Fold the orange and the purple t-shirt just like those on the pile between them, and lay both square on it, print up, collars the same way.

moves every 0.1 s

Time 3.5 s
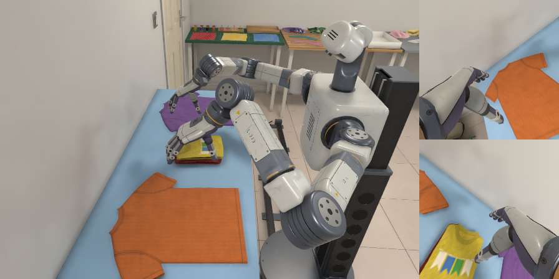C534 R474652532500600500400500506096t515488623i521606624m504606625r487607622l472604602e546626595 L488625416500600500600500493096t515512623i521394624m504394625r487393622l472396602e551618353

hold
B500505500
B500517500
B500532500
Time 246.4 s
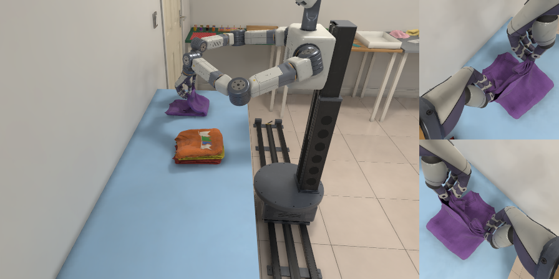C534 R473674657529595489405528486001t516542622i521557625m504558624r487554622l472556609e542625723 L469674622531595504590472466000t516457623i521443625m504446624r488449622l472447609e531638551

R483512501 L483512501
R484513502 L484513501
R484513502 L484513502500499500500
R484512502 L484512502
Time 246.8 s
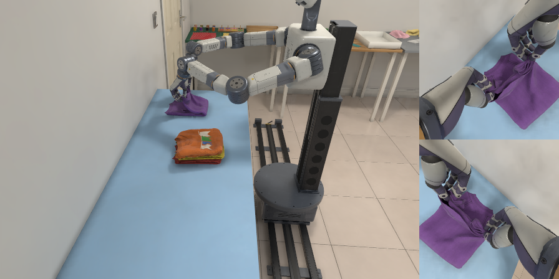C534 R467679657529595489405528486001t516542622i521557625m504558624r487554622l472556609e540627718 L463679623531595504590472466000t516457623i521443625m504446624r488449622l472447609e530638557

R484512501 L484512502
R484513502 L484513501
R484514502 L484514501
R485514502 L485514501
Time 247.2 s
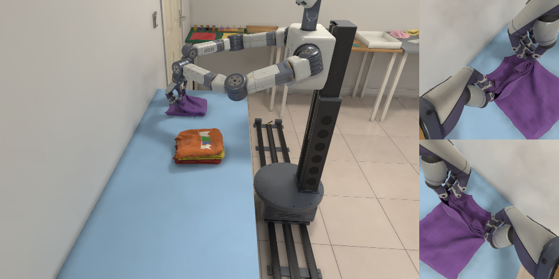C534 R459685658529595489405528486001t516542622i521557625m504558624r487554622l472556609e538629712 L456685624531595504590472467000t516457623i521443625m504446624r488449622l472447609e529638564

R485514502 L485514502
R486513501 L486513501
R487512501 L487512501
R489511501 L489511501
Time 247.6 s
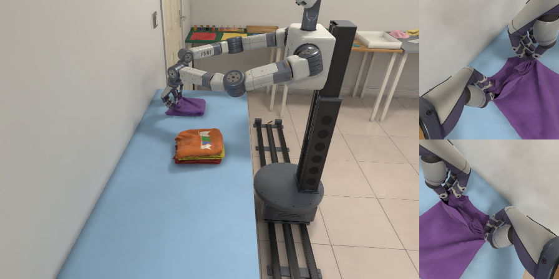C534 R453690659529595489405528486001t516542622i521557625m504558624r487554622l472556609e536631705 L450690624531595505590472467000t516457623i521443625m504446624r488449622l472447609e528636572

R492511501 L491511501
R494509501 L494509500
R495508501 L496508500
R496506500 L496506500
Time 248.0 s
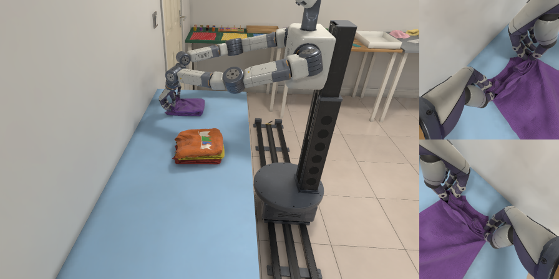C534 R451694659529595489405527486001t516542622i521557625m504558624r487554622l472556609e536632699 L447694624531595505590472467000t516457623i521443625m504446624r488449622l472447609e528635578

R497505501501501500500 L497505500
L498503500
R499501500
hold
